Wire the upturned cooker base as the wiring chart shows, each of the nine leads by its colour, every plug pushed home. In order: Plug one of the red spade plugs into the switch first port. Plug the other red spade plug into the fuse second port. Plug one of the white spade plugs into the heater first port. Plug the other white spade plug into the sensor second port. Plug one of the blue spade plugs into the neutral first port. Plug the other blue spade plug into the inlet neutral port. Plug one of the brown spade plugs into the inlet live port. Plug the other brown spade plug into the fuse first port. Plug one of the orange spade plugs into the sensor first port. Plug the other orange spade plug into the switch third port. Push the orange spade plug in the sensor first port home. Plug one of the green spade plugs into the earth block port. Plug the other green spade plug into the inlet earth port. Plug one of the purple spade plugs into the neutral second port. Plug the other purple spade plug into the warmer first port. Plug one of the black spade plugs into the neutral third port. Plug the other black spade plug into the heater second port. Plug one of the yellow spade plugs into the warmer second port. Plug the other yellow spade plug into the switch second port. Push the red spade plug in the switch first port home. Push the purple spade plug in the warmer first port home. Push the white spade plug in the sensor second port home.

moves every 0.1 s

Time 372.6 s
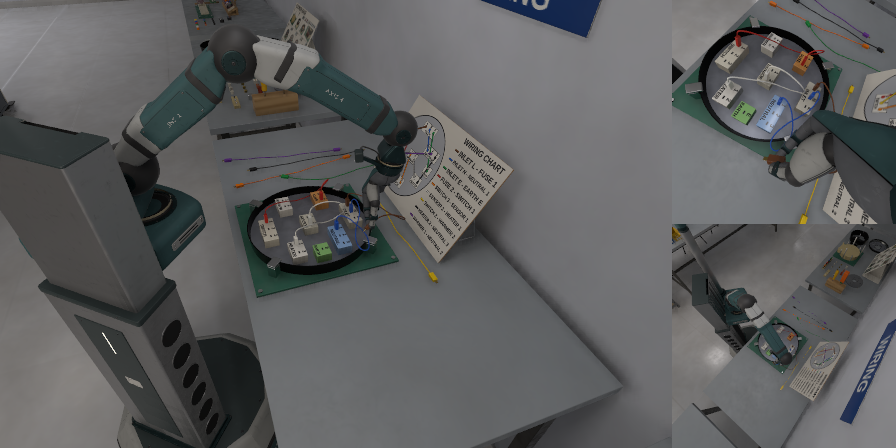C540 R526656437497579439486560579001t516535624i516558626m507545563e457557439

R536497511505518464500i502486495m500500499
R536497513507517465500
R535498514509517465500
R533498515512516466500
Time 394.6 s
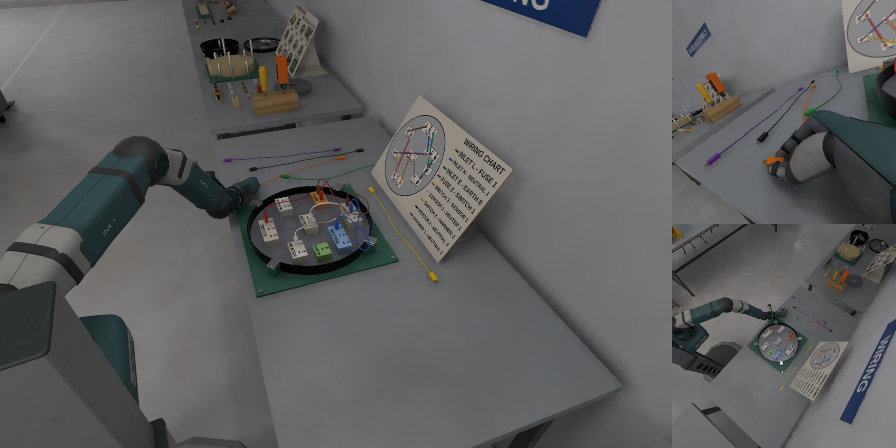C540 R425689527458545579588499547001t517535625i516559626m507544568e411601416

R499499500t499517494i502484494m500500498
R499492500m500500497
R501483500i503484494
R505468499t500511497i502488496m500500497
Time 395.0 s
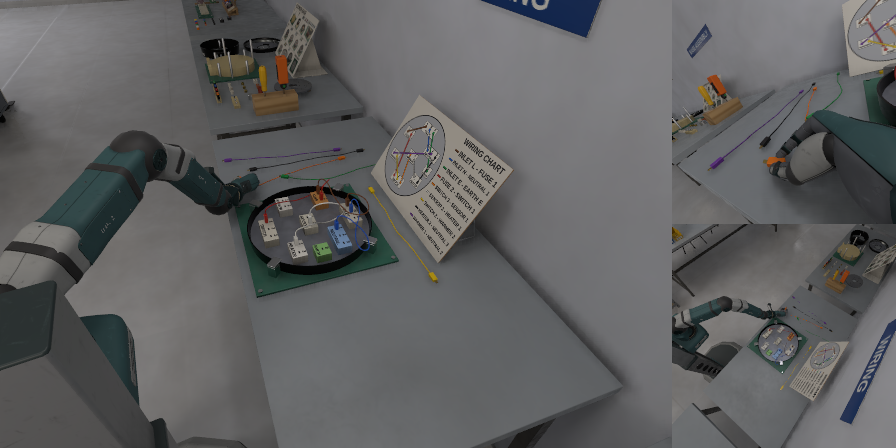C540 R426684527458545579588499547000t515536624i516558626m507544565e410597415

R509456496498501499500t500507498i501491497m500501498
R515446493497501498500t500509498i501491497
R518441491496502498500
R520439491496502498500t501510497
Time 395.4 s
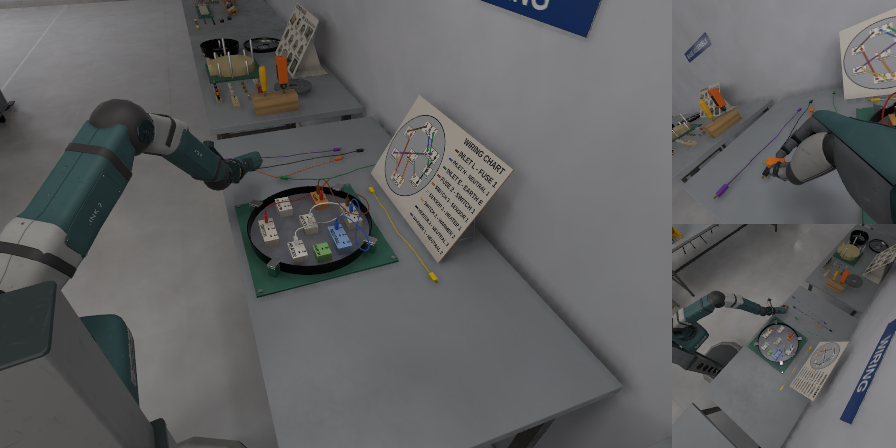C540 R432662524461549578589499545002t514535625i516558626m507545563e412580409

R520439490496502498500t502511496i502489496
R520440489496502498500t502510497i502491497
R520440489496502498500
R520439489496502498500
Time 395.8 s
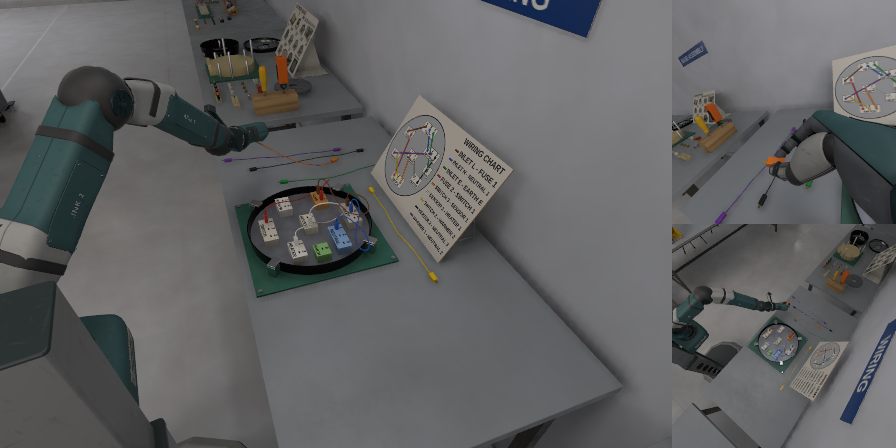C540 R441638519465555576591499542001t515535625i516558626m507545563e412563398

R520440489496502499500t501509498
R521440489496502499500
R522441489496502498500m500499501
R525441490496503498500t501509497
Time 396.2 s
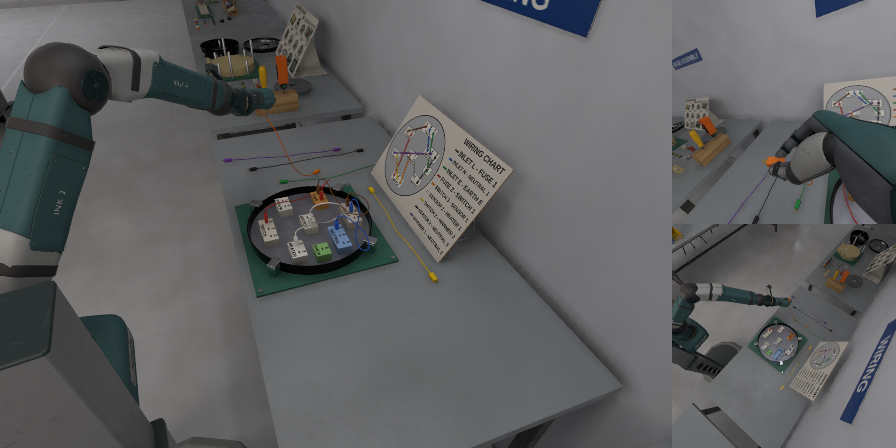C540 R449613514469559574592499539001t515535625i516558626m507545564e412551387

R528443490496503499500
R529443490496503499500
R530444489497503499500
R530446485497504499500
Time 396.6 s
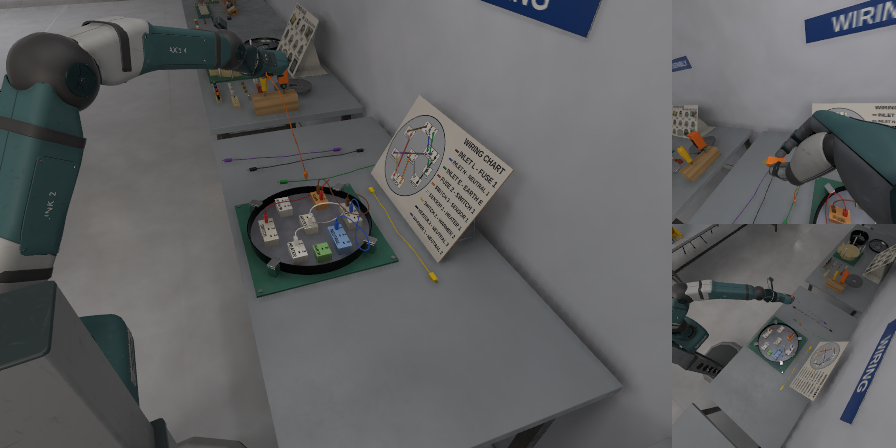C540 R461590510473563573594500535001t515535625i516558626m507544564e413547381

R532452479497505499500
R534460468498506499500
R536468458499507499500
R535472451499508500500
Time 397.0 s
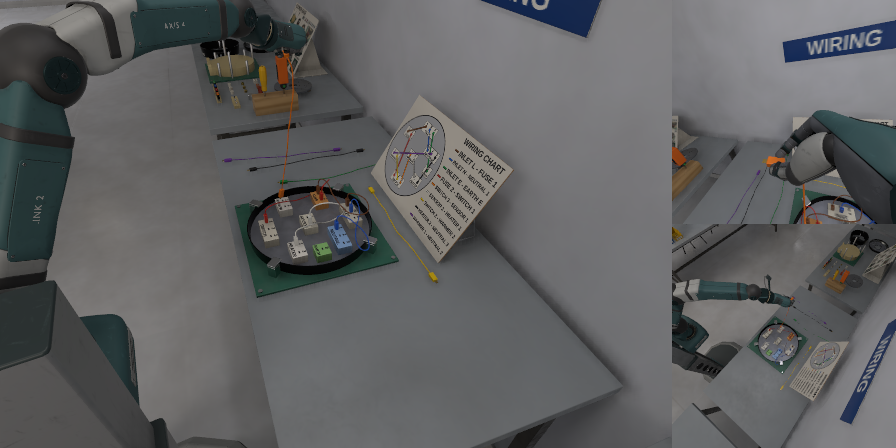C540 R475575496480565573597500526001t515535625i516558626m507544564e414542373

R533474450499509500500t502510497i501490497
R531475449499509500500t502512496i501489496m500501499
R529475449499508500500t502513496i501487496
R527474448499508500500t502515495i502486495
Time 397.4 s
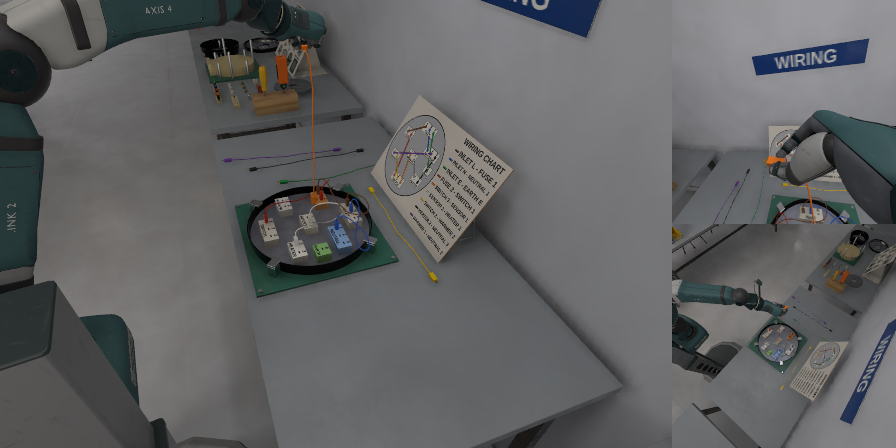C540 R488564475489566574599500514001t515536625i516559626m507545564e412536361

R524475449499508500500t502516495i503485495
R519480458499507500500i503484494
R513486469499505500500m500500499
R507493484
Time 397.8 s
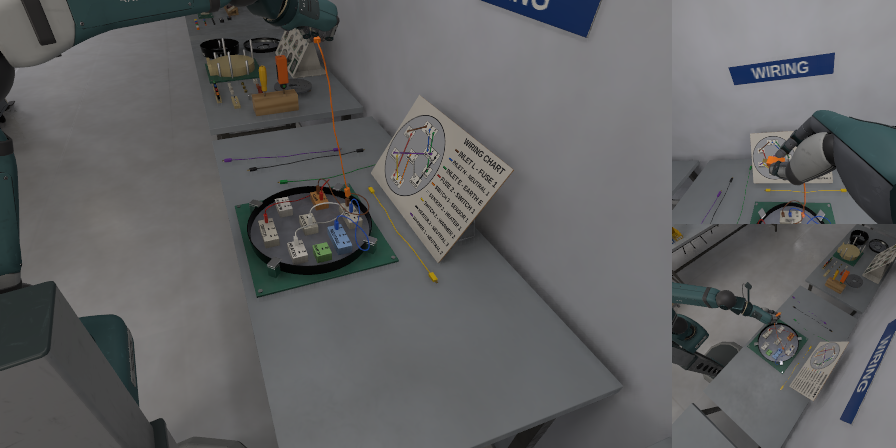C540 R494556460496566575600500505001t515536625i516558626m507545563e409533352

R504497494t501512496i501488496
Rt501508498i500492498
Rm500500501
R500500500
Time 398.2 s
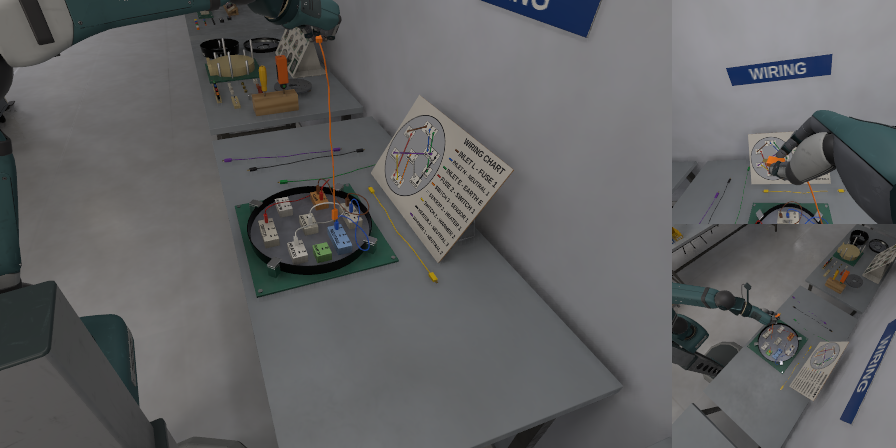C540 R495556459496567574600500505002t515536625i515559626m507545563e409533351

hold
hold
hold
hold
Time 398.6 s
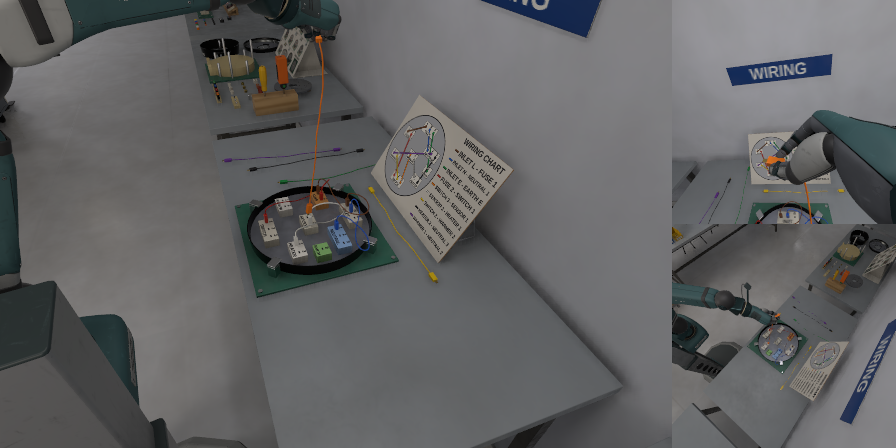C540 R495556459496567574600500505002t515536625i516559626m507545563e409533351

hold
hold
hold
hold
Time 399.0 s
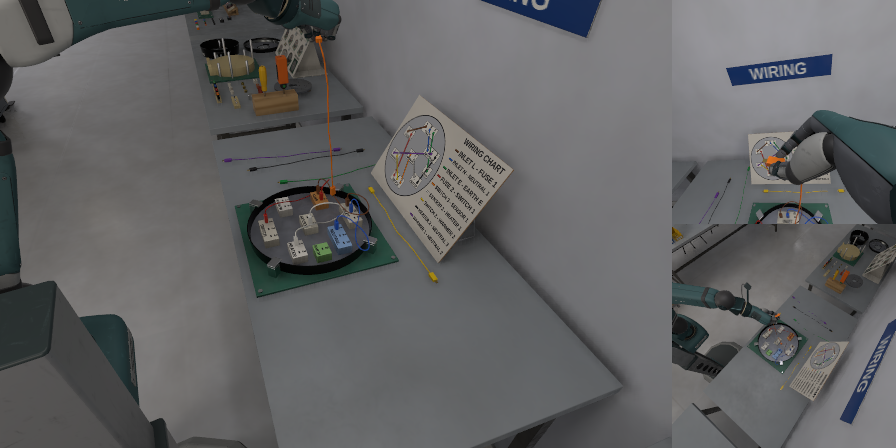C540 R495556459496567574600500505002t515536625i516559626m507545563e409533351

hold
hold
B497500497
B486500486
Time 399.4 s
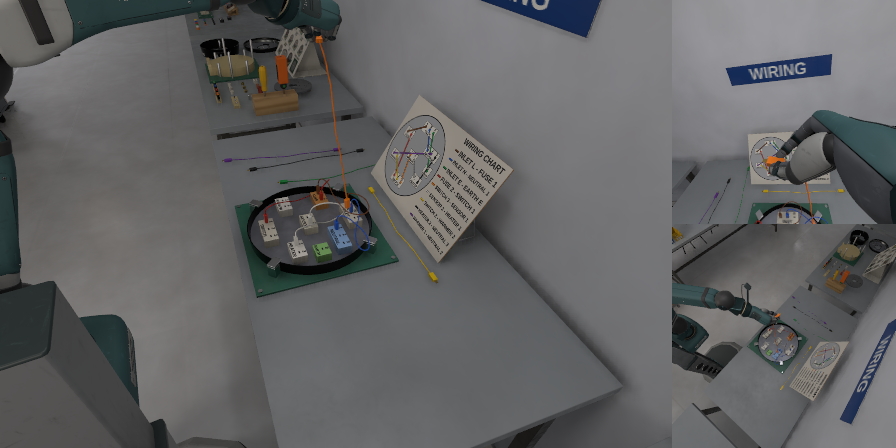C540 R495556459496567574600500505002t515536625i516559626m507545563e409533351

B471501470
R503499496 B456502454
B446503444
R500499499 B441503440
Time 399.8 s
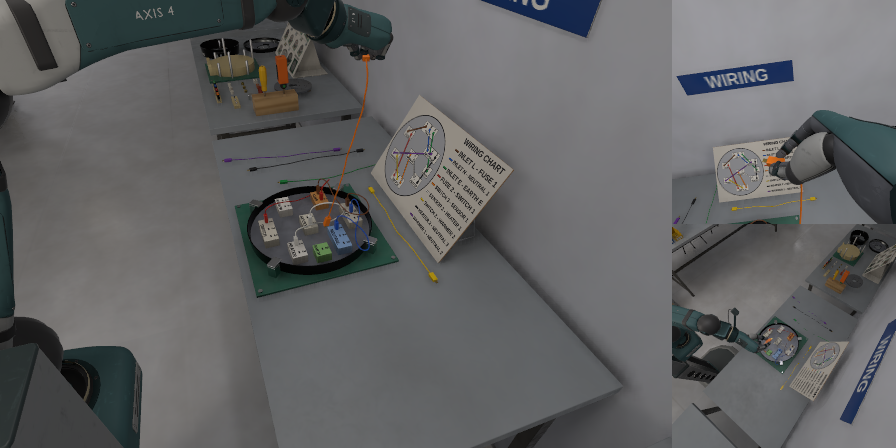C540 R520556427506567574600500492002t515536625i516559626m507545563e419533335

R499499499500500500500 B443503442
B450503449
B462502462
B478501479
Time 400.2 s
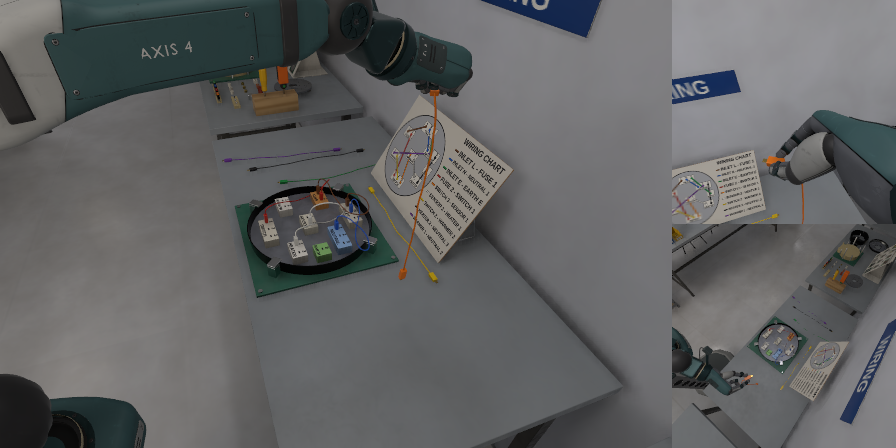C540 R540556392516567573598500478002t515536625i516559626m507545563e428533313

R499501503
R499501504
hold
hold
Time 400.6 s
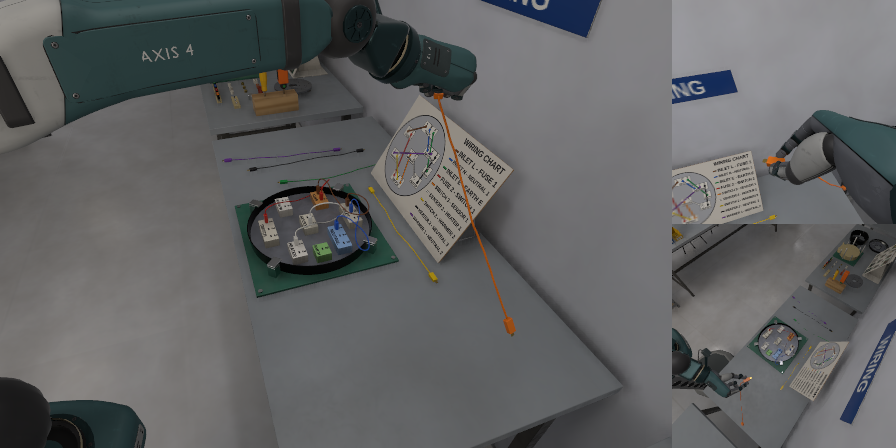C540 R540556392516567573598500478002t515536625i516559626m507545563e428533311

R500499498
hold
hold
hold
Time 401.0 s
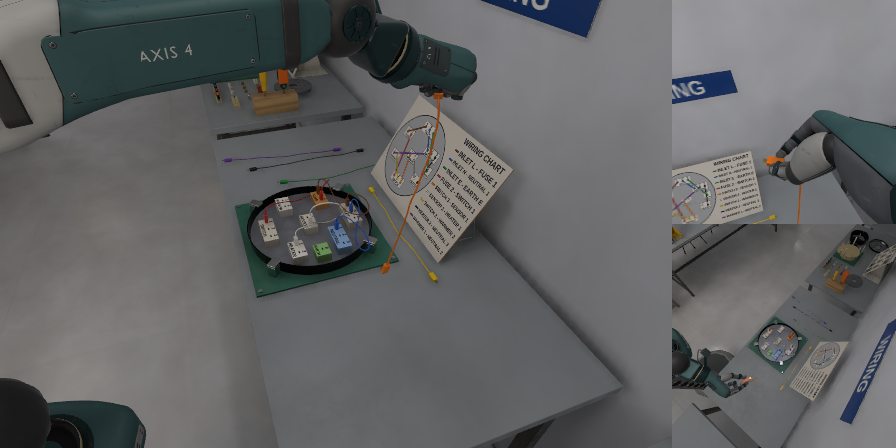C540 R540556391516567573598500478002t515536625i516559626m507545563e428533311

hold
hold
hold
hold
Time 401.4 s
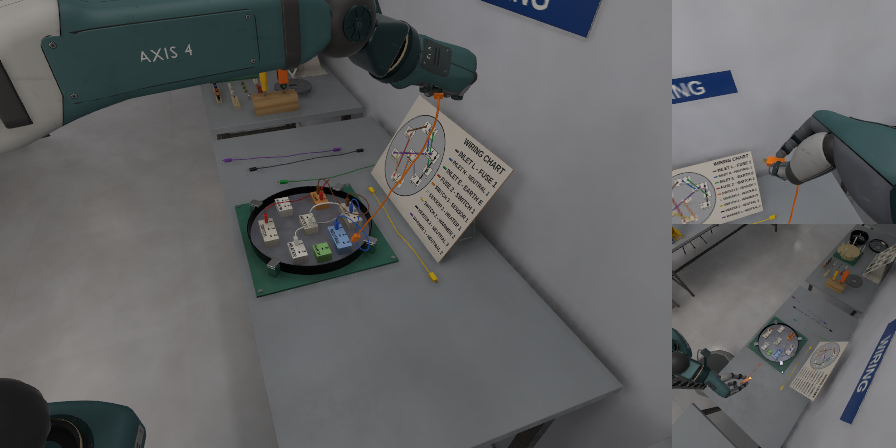C540 R540556391516567573598500478002t515536625i516559626m507545563e428533311

hold
R487501496500499500500
R473502491
R456502484500498499500t500508498i502491497m499499501
